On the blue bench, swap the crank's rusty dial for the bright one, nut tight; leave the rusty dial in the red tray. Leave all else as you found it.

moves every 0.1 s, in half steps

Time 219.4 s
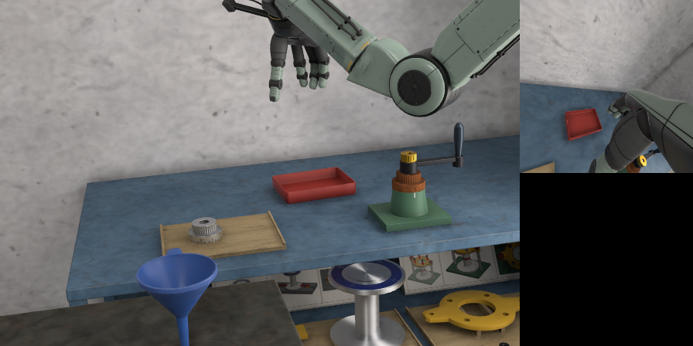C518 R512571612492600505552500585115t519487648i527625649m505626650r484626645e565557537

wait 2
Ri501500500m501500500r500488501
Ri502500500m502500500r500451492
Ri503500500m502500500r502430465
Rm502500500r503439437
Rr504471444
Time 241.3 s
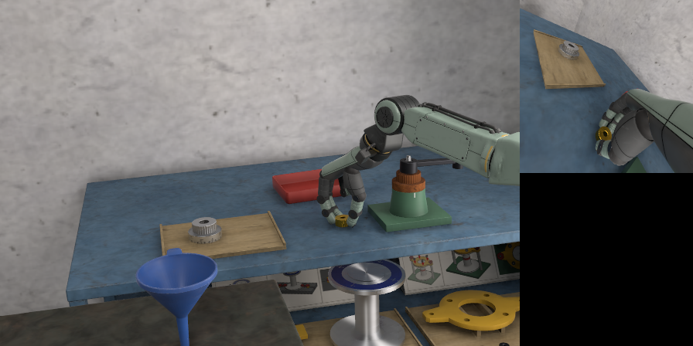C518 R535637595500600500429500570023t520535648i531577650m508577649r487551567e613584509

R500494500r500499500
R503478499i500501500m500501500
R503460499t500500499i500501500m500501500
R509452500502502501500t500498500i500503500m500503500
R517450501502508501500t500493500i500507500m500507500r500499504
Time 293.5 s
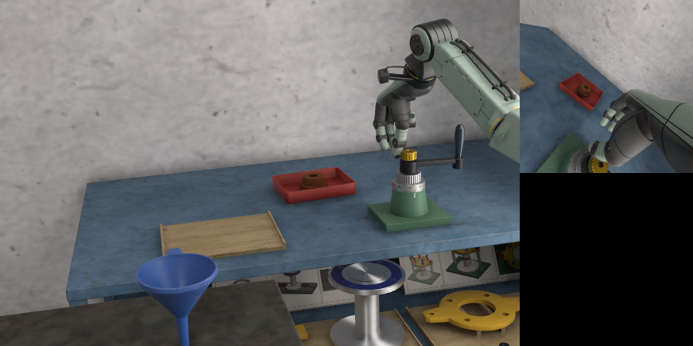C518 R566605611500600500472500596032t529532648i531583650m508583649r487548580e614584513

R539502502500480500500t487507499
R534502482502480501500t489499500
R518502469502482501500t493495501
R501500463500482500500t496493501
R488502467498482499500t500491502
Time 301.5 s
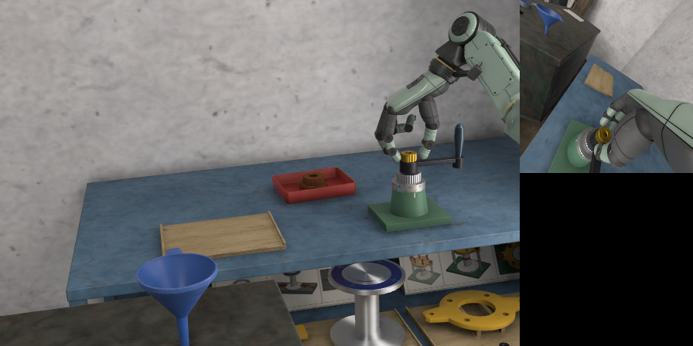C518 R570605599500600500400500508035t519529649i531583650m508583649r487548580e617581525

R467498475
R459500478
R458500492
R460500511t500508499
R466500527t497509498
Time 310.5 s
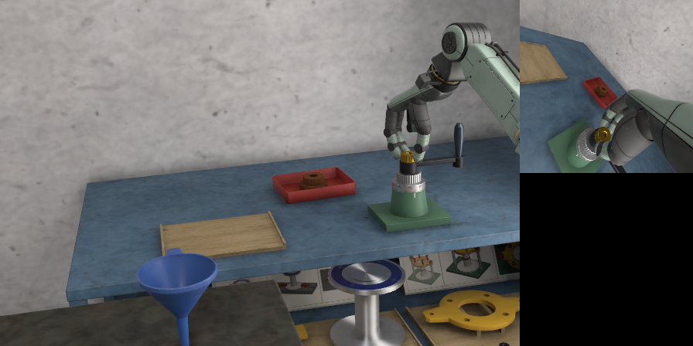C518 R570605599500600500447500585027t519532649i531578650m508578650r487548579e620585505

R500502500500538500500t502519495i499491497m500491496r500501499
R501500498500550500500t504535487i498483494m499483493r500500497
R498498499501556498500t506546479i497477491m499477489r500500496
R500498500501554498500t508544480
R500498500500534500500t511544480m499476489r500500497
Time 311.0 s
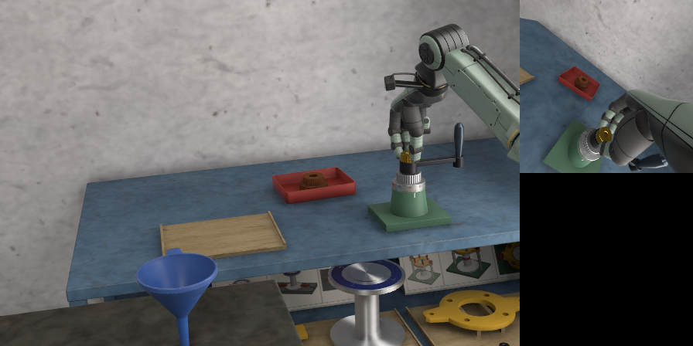C518 R570606599500600501489499599020t512537648i532575649m508578650r487548576e619585503

R502498501t515543480r500500497
Rr500500497
Rt517543480i495479492r500501497
R502498501500502500500r500501497
hold
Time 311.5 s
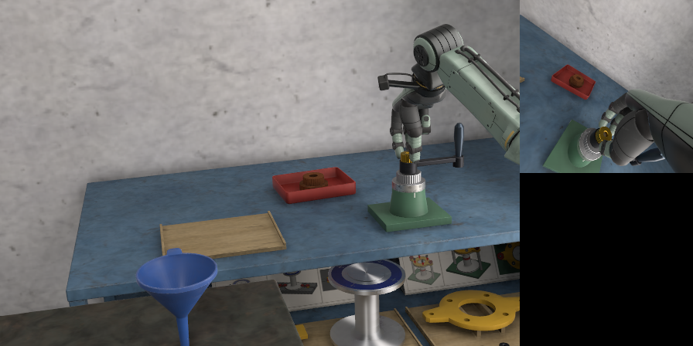C518 R570606599500600500494500600019t513537647i532576650m505575649r487549571e618585503

Rt517543480i495477491r500501497
hold
hold
Rt517544479m501481490r500502499
Rt509524493i498488496m501490496r500501500
Rt499500500i500499500m500500501r500500501
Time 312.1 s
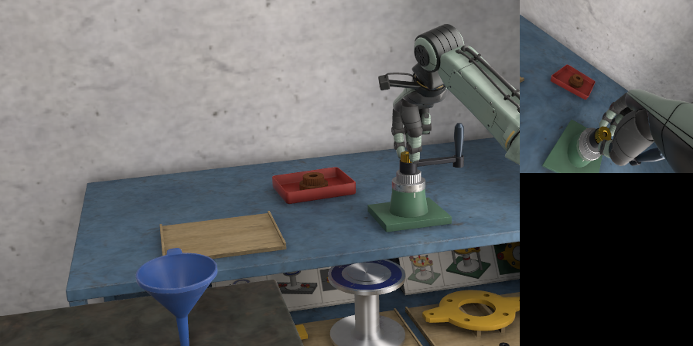C518 R570606599500600500494500600020t514537648i530577650m505574649r487551568e618585503

R500496500i500501500m500501500r500499501
R500496500t500500499
R500482500t501500500m500500499
R500458500t501500500i500501500m500501500
R499436497502500501500t501496500i500504500m500505500
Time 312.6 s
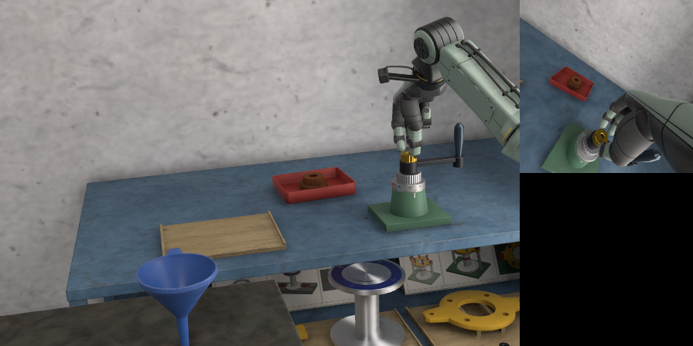C518 R570601599500600501494499600023t514534648i530578650m505576649r487550569e617585505

R499422497507498503500t503492500i500508500m501509500r500498505
R501426498516496507500t504490500i500511500m502512500r500498507
R504440495526496511500t504489501i500512500m502513501r500498508
R505452493529494513500t503492501r500500506
R503458493533494514500i500504500m501505500r500500504
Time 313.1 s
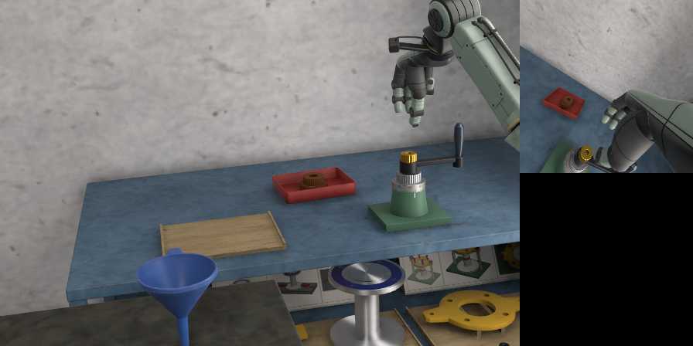C518 R570583599491598518492481598052t518521649i530593650m507592650r487548577e619585502

R502462495530494516500
R502466495528494515500i500499500
R503472497524496510500
R502480496516498507500
R501488498510498507500
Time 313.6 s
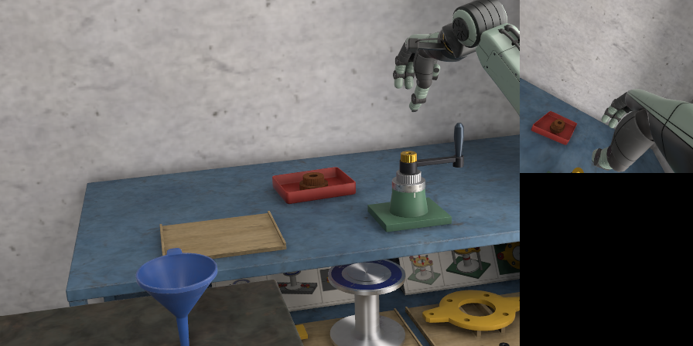C518 R570573599480589540491458590055t519519649i530593650m508593650r487548579e627585490

hold
hold
hold
hold
hold
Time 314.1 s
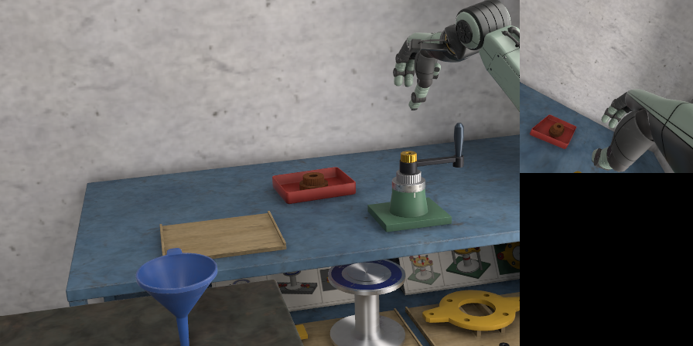C518 R570573599478588541491456589055t519519649i530593650m508593650r487548579e628585489

hold
hold
hold
hold
hold
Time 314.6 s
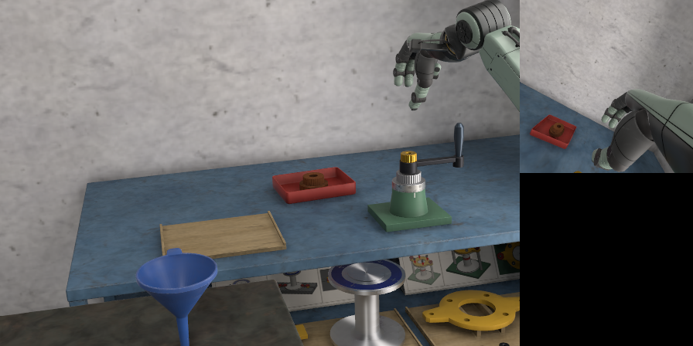C518 R570573599478588541491456589055t519519649i530593650m508593650r487548579e628585489

done
